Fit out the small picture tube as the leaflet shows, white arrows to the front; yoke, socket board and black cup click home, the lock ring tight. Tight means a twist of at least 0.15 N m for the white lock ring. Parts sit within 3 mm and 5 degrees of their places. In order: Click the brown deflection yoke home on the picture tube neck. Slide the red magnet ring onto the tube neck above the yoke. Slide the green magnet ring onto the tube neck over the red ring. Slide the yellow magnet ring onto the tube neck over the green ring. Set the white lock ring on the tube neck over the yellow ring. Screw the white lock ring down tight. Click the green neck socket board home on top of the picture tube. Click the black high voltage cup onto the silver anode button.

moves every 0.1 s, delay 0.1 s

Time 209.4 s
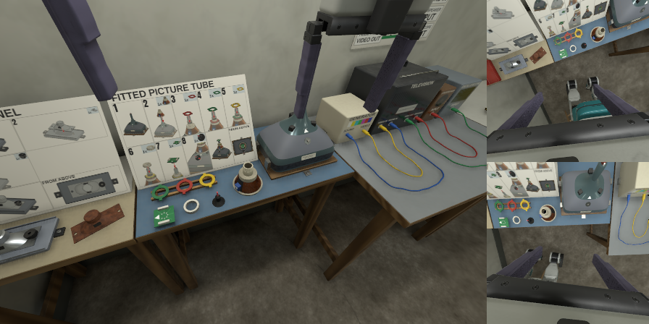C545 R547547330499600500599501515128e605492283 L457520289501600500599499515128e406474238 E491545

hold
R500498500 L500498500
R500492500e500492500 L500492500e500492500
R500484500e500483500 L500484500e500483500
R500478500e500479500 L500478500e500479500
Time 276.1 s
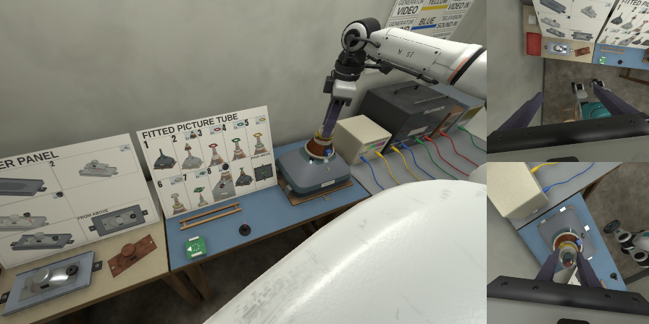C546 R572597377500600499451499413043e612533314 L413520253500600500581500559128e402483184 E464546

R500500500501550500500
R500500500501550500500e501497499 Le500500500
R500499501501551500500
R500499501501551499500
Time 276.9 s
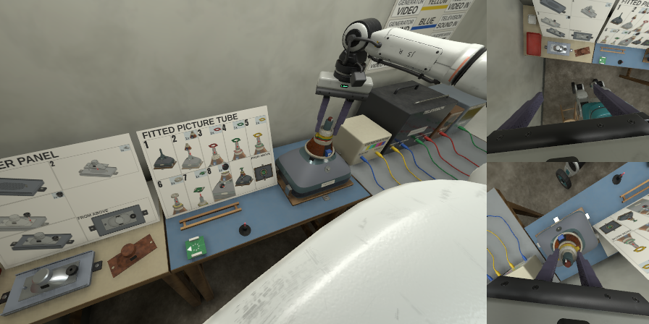C546 R572597377499600499409499540043e612533314 L413520253500600500581500559128e402483184 E464546

R500499500500551499500
R500499500500551499500
R500499500500550499500
R500499500500550500500
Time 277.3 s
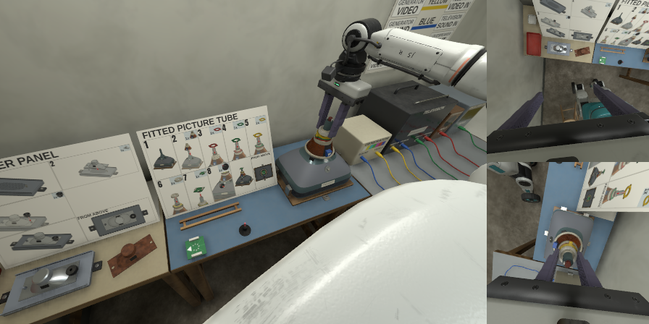C546 R571597377500600500464500593043e612533314 L413520253500600500581500559128e402483184 E464546

R500499500500551500500
R501499500500551500500e499497500
R500499500500551500500
R500499500500539500500
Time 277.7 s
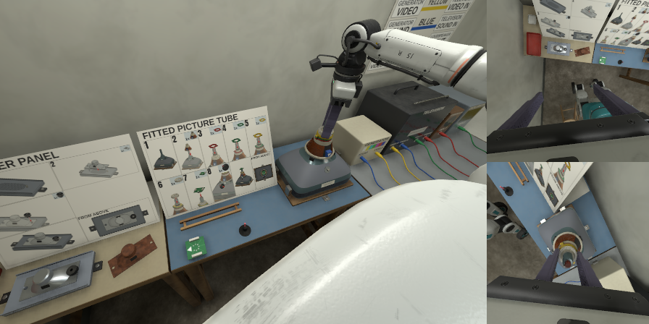C546 R572598377500600500549500587043e612533314 L413521253500600500581500558128e402483184 E464546

R500499500500518500500
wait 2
R500499500500500500500
hold
R500499500500500500511
hold
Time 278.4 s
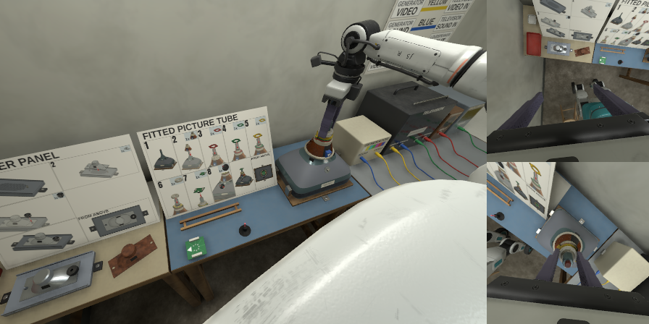C546 R572598377500600500563500578043e612533314 L413521253500600500581500559128e402483184 E464546

hold
hold
hold
hold
R500500500500488500500
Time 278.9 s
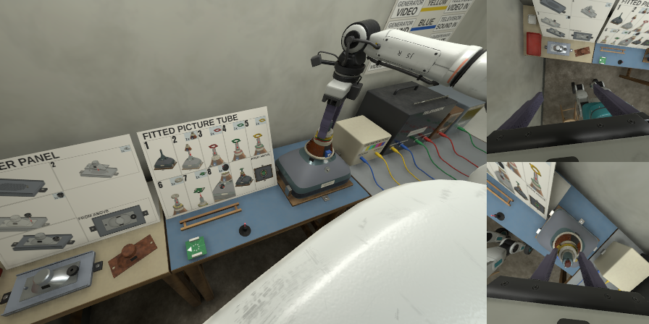C546 R572598377500600500563500578054e612533314 L413521253500600500581500559128e402483184 E464546

R500500500500467500500
R501500500500454500500
R501500500500450500500
R500500500500449499500
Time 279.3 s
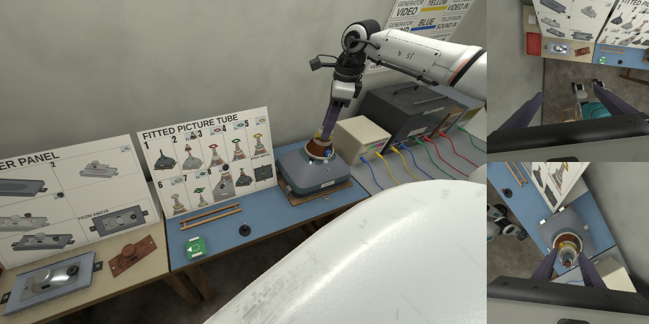C546 R572598378500600500515500599054e612534314 L413521253500600500581500558128e402483184 E464546

R500500500500449499500
R499500500500449500500
R500500500499449500500
R500500499499449500500
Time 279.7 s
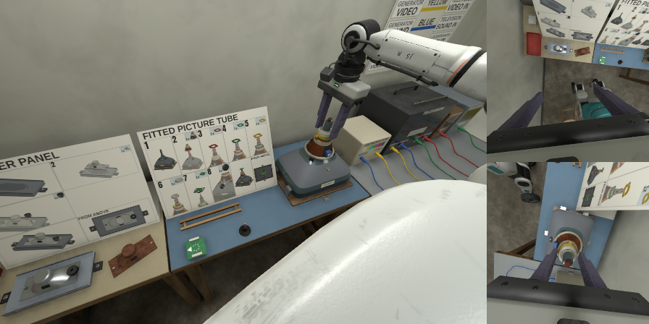C546 R572598378500600500448500586054e612534314 L413521253500600500581500559128e402483184 E464546

R500500500500450500500
R500500500500450500500
R500500500500449500500
R500500500500449500500
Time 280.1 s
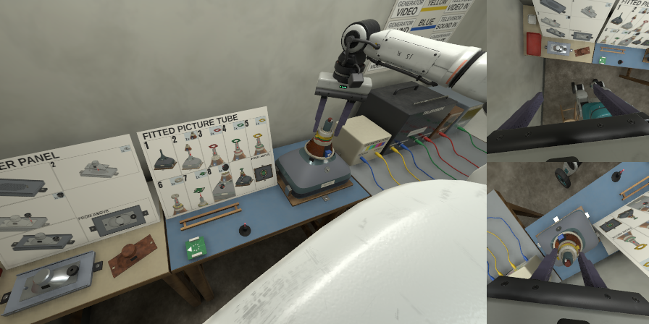C546 R572598377500600500401500515054e612534314 L413521253500600500581500559128e402483184 E464546

R500500500500449500500
R500500500500449500500e500496500 Le500500500
R500500500500449500500
R500499500500449500500
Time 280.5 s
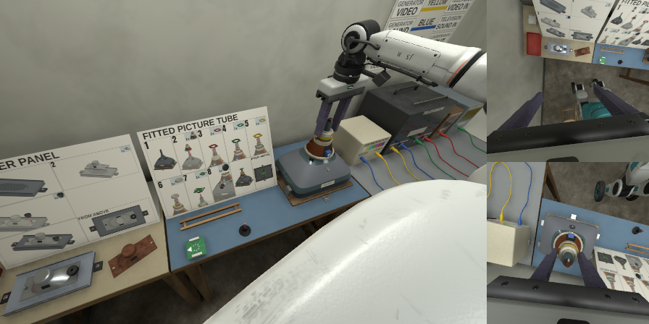C546 R572598377500600500420500440054e612533314 L413521253500600500581500559128e402483184 E464546

R501501499499450499500
R500500500499450500500
R500500501500449500500
R500500500500449500500
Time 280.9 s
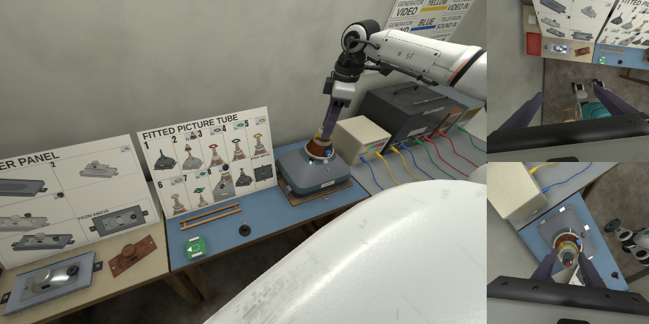C546 R572598377500600500476500403054e612533314 L413521253500600500581500559128e402483184 E464546

R500500500500449500500
R500500500500449500500
R500500500500449500500
R500500500499450499500
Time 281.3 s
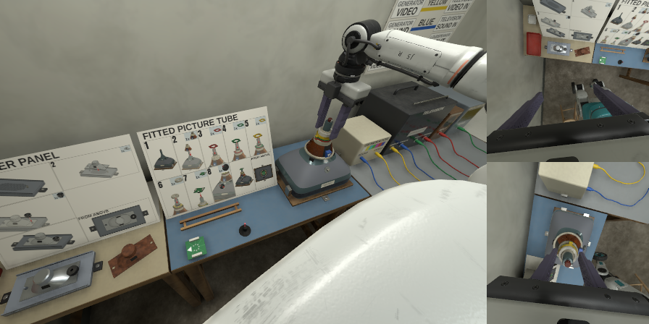C546 R572598377500600500553500415054e612534314 L413521253500600500581500559128e402483184 E464546

R500500500499450499500
R499500500500461500500
R500500500500482500500
R500500500500496500500
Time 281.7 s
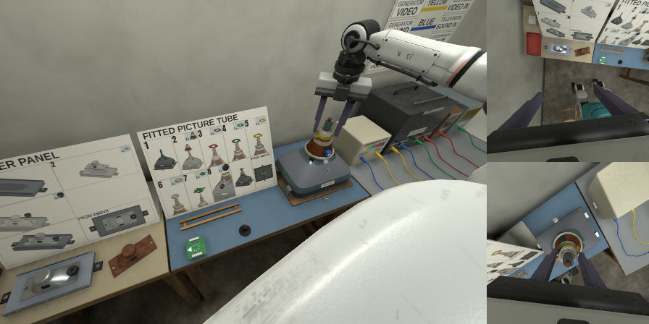C546 R572598377500600500595500470054e612534314 L413521253500600500581500559128e402483184 E464546

R500500500
R500500500500500500500
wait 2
R500500500500500500460
R500500500500500500460
R500500500500500500460
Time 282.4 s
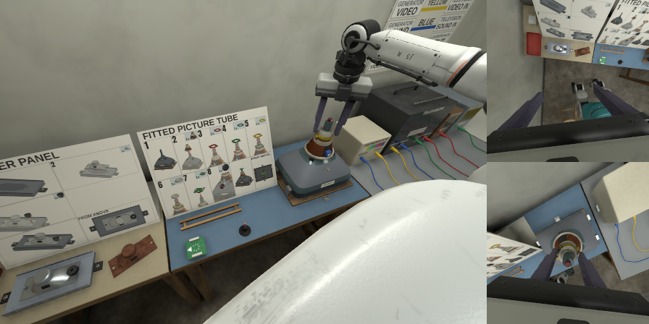C546 R572598377500600500597500474054e612534314 L413521253500600500581500559128e402483184 E464546

R500500500500500500460
R500500500500500500490
R500500500500500500490
R500500500500512500490
R500500500500533500500
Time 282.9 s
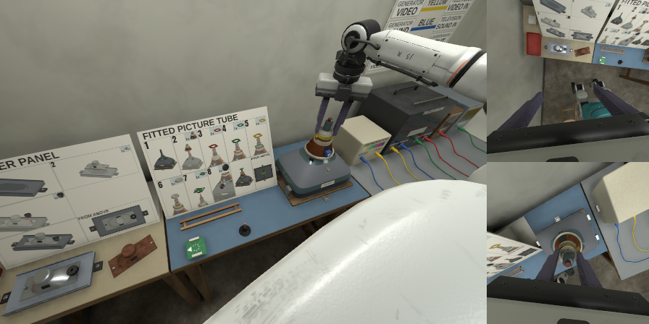C546 R572598377500600500597500474043e612534314 L413521253500600500581500559128e402483184 E464546

R500500500500547500500
R500500500500550500500
R500500500500550500500e500496499 Le500500500
R500500500501551500500
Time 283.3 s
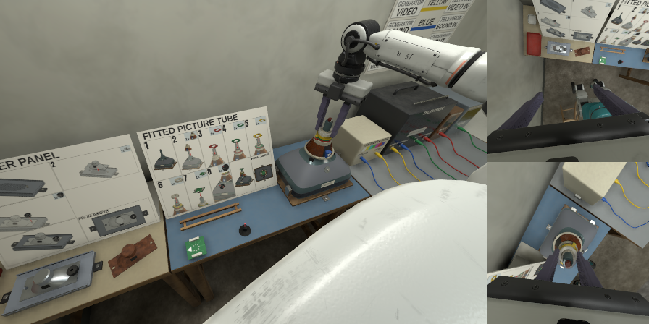C546 R572598377500600500555500416043e612534314 L413521253500600500581500559128e402483184 E464546

R500500500501551500500
R500500500501551500500
R500500500501551500500
R500500500501551500500
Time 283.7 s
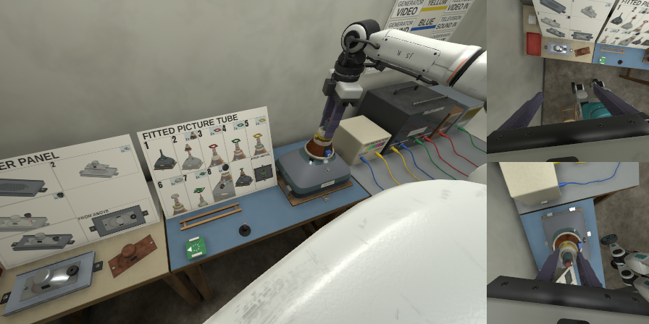C546 R572598377500600499489499401043e612533315 L413521253500600500581500559128e402483184 E464546

R500500500501550500500
R500500500501550500500
R500500500501551499500
R500499500501551499500
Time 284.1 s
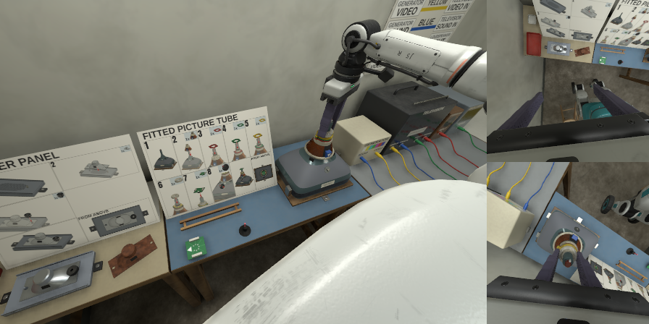C546 R572598377499600499416499446043e612534314 L413521253500600500581500559128e402483184 E464546

R500499501501551499500
R500499501501551499500
R500499501501551499500
R500499500501551499500
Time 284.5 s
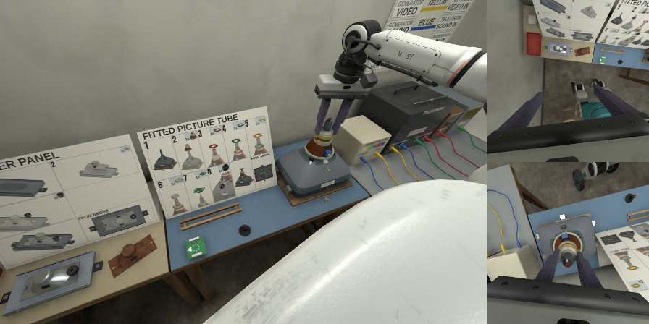C546 R572598377499600500402499521043e612534314 L413521253500600500581500559128e402483184 E464546

R500499500500551499500
R500499500500551499500e498497500
R500499500500550500500
R500499500500550500500
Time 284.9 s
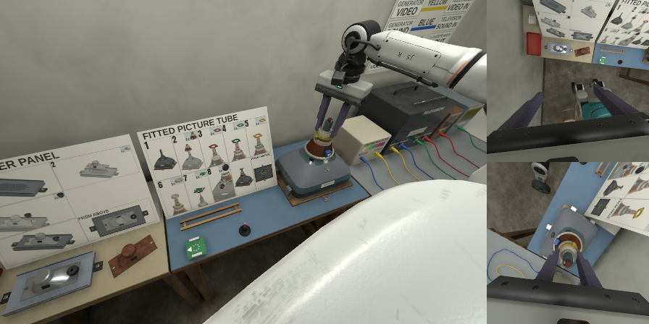C546 R572598377500600500438500579043e612534314 L413521253500600500581500558128e402483184 E464546

R500499500500551500500
R500499500500551500500
R500499500500551500500
R500499500500551500500
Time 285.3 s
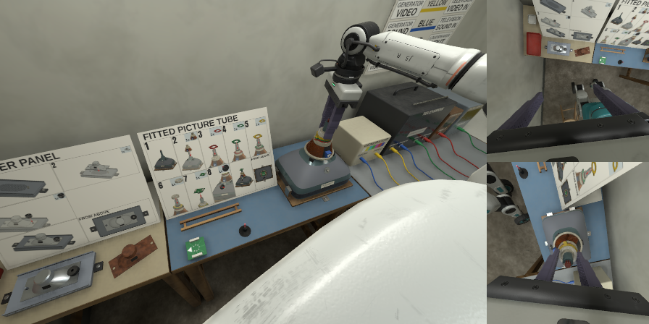C546 R572599377500600500512500599043e612535314 L413521253500600500581500559128e402483184 E464546

R500499500500539500500
R500499500500518500500
hold
hold
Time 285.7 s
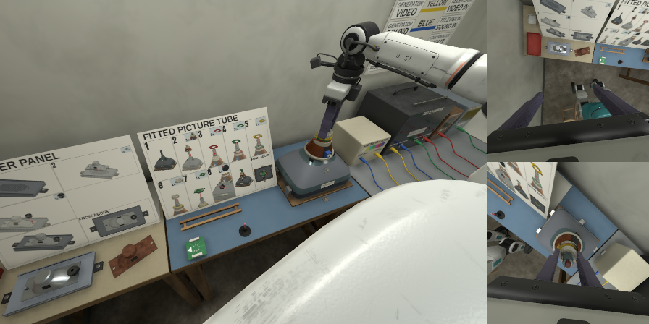C546 R572599377500600500562500578043e612535314 L413521253500600500581500559128e402483184 E464546

hold
hold
R500498500
hold
hold
R500498500500500500511
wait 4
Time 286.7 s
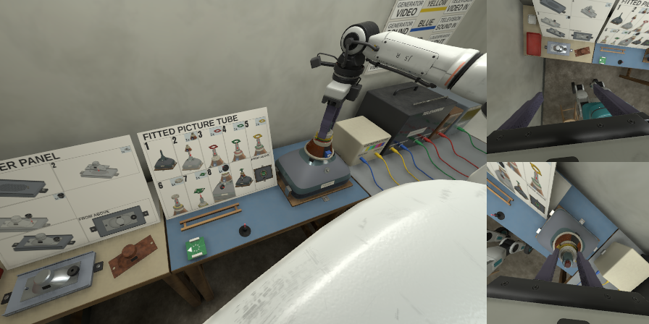C546 R572598378500600500562500578054e612535314 L413521253500600500581500559128e402483184 E464546

hold
R500501499500488500500
R500500499500466500500
R501500500500452500500
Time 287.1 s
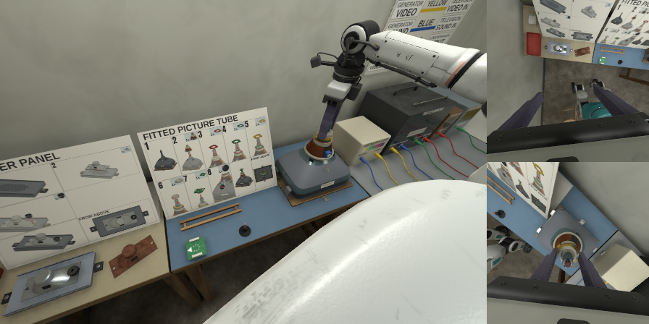C546 R571598377500600500550500587054e612535314 L413521253500600500581500558128e402483184 E464546

R501500500500448500500
R500500500500447500500
R500500500500447499500
R500500500500447499500
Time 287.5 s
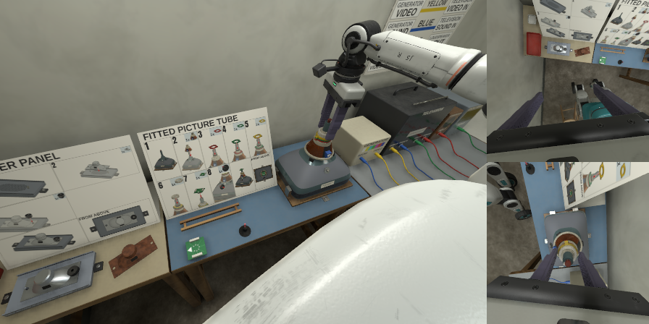C546 R572598377500600500472500596054e612535314 L413521253500600500581500559128e402483184 E464546

R500500500500447500500
R500500500500447500500
R500500500500447500500
R500500500500447500500
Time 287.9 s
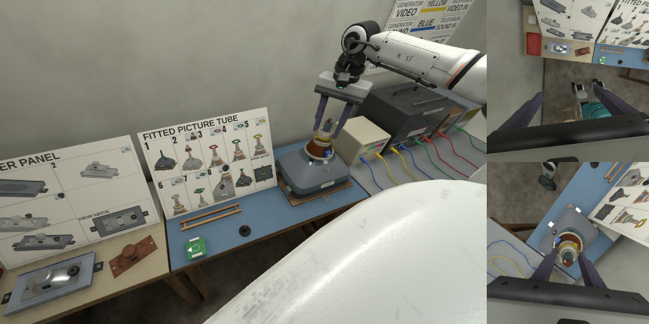C546 R572598377500600500416500554054e612535314 L413521253500600500581500559128e402483184 E464546

R500500500500448500500
R500500500500448500500
R500500500499447500500
R500500500499447499500
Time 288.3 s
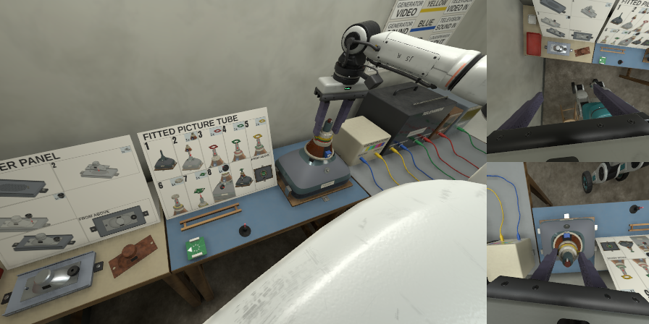C546 R572598377500600500403500475054e612535314 L413521253500600500581500559128e402483184 E464546

R500500500500447500500
R500500500500447500500e501496499 Le500500500
R500500500500447500500
R499499501500447500500
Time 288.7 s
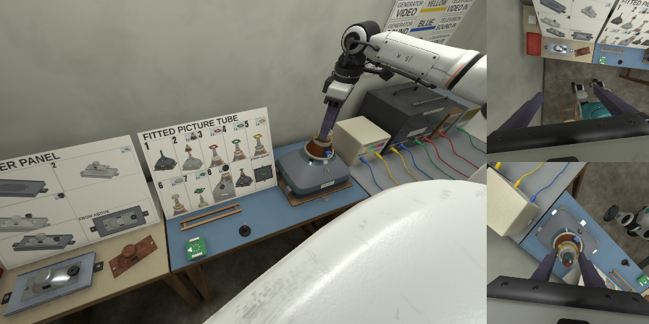C546 R572598377500600500461500408054e612535314 L413521253500600500581500559128e402483184 E464546

R500501500499447500500
R500500500499447500500
R500500500500447500500
R500500500500447500500
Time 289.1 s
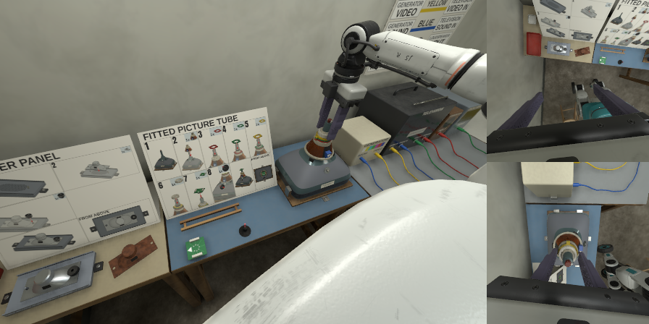C546 R572598377500600500532500405054e612535314 L413521253500600500581500558128e402483184 E464546

R501500500500448499500
R500500500500448499500
R500500500500447500500
R500500500499447500500
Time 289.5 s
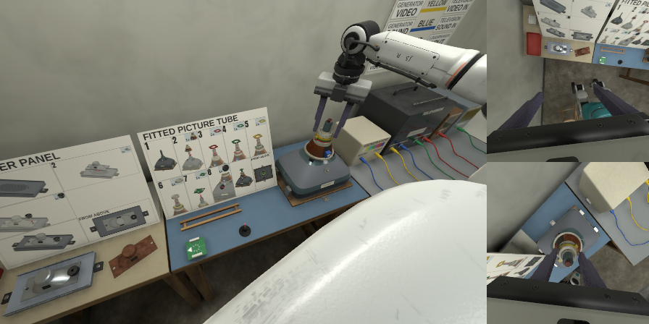C546 R572598377500600500591500458054e612535314 L413521253500600500581500559128e402483184 E464546

R500500500499447500500
R500500500500459500500
R500500500500481500500
hold
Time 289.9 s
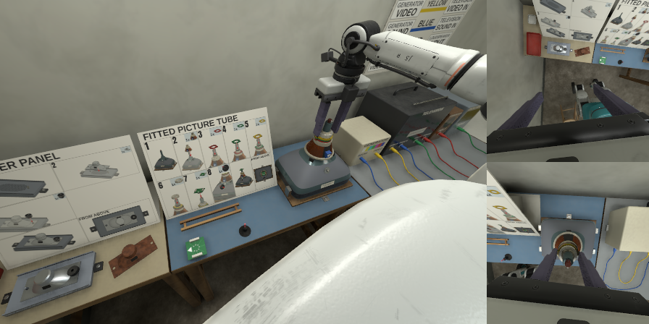C546 R572598377500600500595500531054e612535314 L413521253500600500581500559128e402483184 E464546

R500500500
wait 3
R500501500
hold
hold
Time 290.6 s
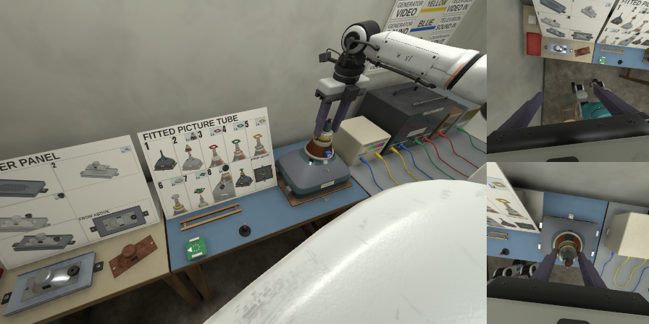C546 R572598377500600500594500535054e612535314 L413521253500600500581500559128e402483184 E464546

hold
R500500500500500500460
R500500500500500500460
R500500500500500500460
hold
R500500500500500500460
R500500500500500500490
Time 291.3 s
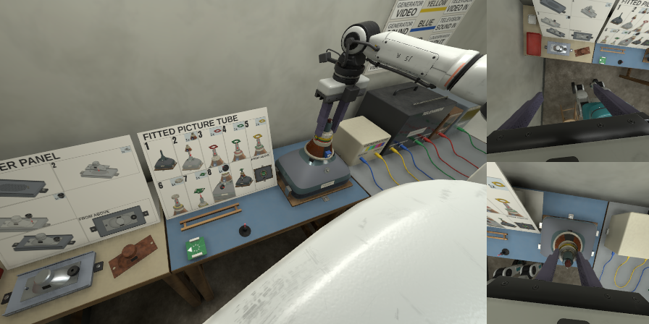C546 R572598377500600500594500535043e612535314 L413521253500600500581500559128e402483184 E464546

R500500500500512500490
R500500500500533500490
R500500500500547500500
R500500500501551500500
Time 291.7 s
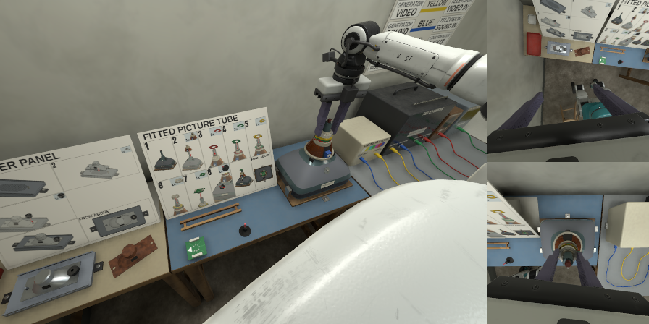C546 R572598377500600500599500511043e612535314 L413521253500600500581500559128e402483184 E464546

R500500500501552500500
R500500500500552500500
R500500500500552500500e500496500 Le500500500
R500500500500552500500
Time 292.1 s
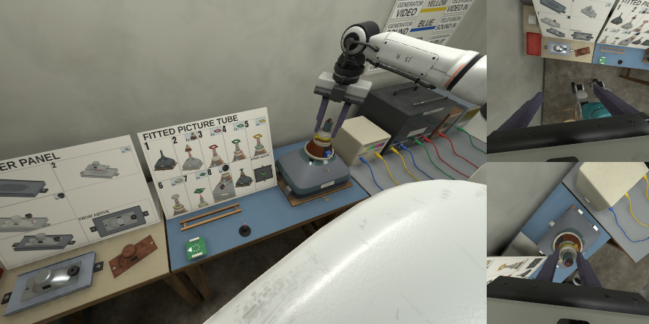C546 R572599377500600500571500429043e612535314 L413521253500600500581500559128e402483184 E464546

R500500500500552500500
R500500500500552500500
R500500500501552500500
R500500500501552500500
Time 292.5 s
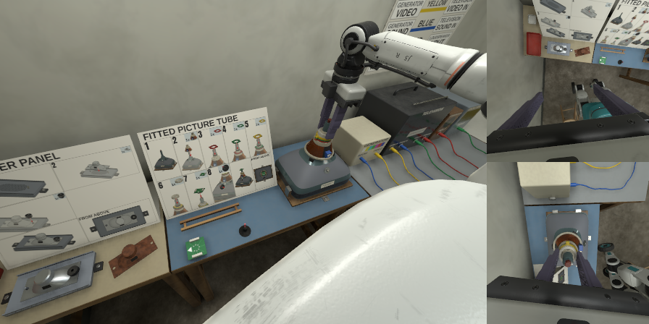C546 R572599377500600500508500400043e612535315 L413521253500600500581500559128e402483184 E464546

R500499500501552500500
R500499500501552500500
R500499500501546500500
R500499500501536500500
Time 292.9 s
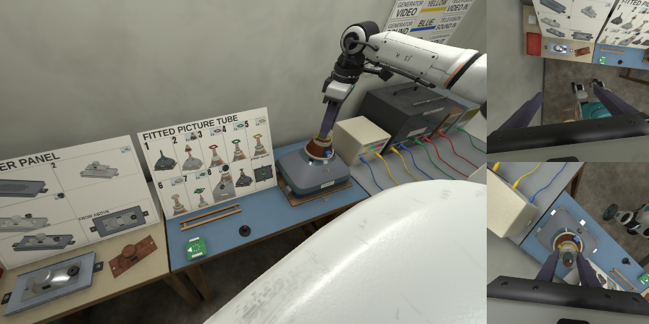C546 R572599377500600499427499431043e612535314 L413521253500600500581500559128e402483184 E464546

R500499500501526500500
R500499500501519499500
R500499500500514499500
R500499500500510499500
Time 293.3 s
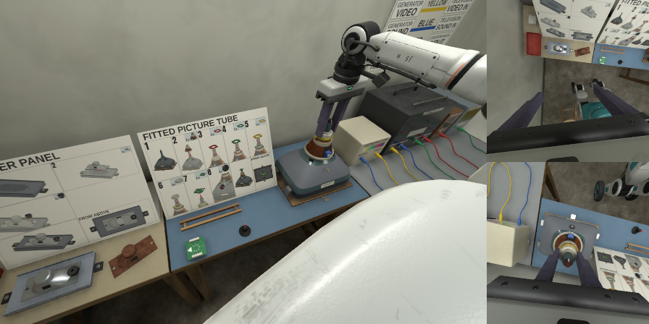C546 R572599377500600500409500459043e612535314 L413521253500600500581500559128e402483184 E464546

R500499500500507500500
hold
hold
hold
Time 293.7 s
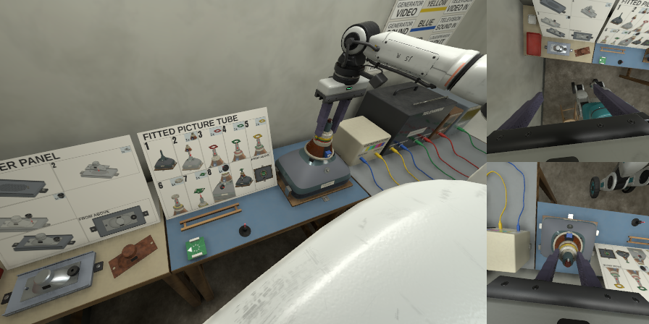C546 R572599377500600500405500468043e612535314 L413521253500600500581500559128e402483184 E464546

hold
hold
R500498500
hold
hold
R500498500500502500530
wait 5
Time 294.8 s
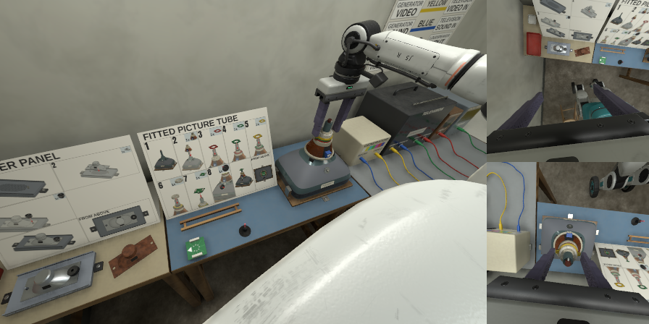C546 R572598377500600500405500469073e612535314 L413521253500600500581500559128e402483184 E464546

hold
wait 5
R500501500
hold
R500501500
